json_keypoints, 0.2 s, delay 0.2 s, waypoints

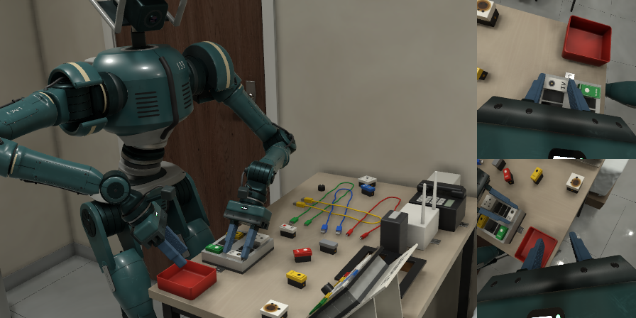R 401 -205 127, 37 44 -82, 76 -65 -1, 50. L 377 -18 48, 13 -62 -78, -98 -19 -1, 43. Base. Camera 1262 -824 691, -69 65 -32, 70 71 -6
{"right": {"points": [357.0, -258.3, 225.3, 374.4, -182.5, 127.4, 427.9, -227.7, 127.0]}, "left": {"points": [361.5, 56.6, 141.3, 345.8, -23.7, 47.9, 408.1, -11.4, 48.5]}, "base": [0.0, 0.0, 0.000]}

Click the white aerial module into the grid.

{"right": {"points": [358.4, -258.3, 225.5, 375.9, -183.0, 127.3, 429.3, -228.2, 127.1]}, "left": {"points": [362.4, 53.5, 141.8, 349.7, -23.0, 46.4, 402.5, -13.0, 46.4]}, "base": [-0.4, -0.1, 0.001]}
